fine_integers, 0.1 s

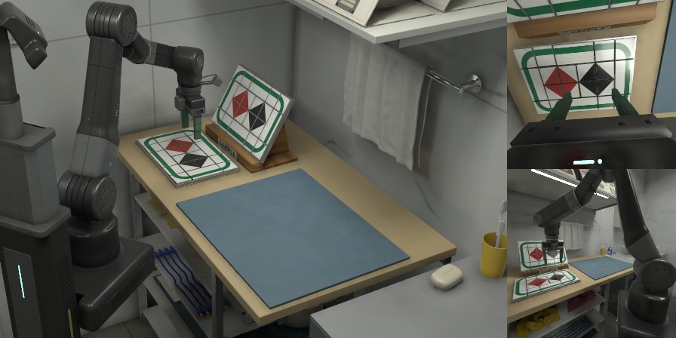R 551 -32 115, 0 0 -100, -59 -81 0, 75. Base. Camera -1330 -1089 1215, 79 36 -50, 42 -91 2
55138,-3234,11507,29840,-9751,24,7524,0,0,0

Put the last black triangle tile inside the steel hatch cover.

57696,-2194,14560,29854,-9749,12,7524,-1,4,1
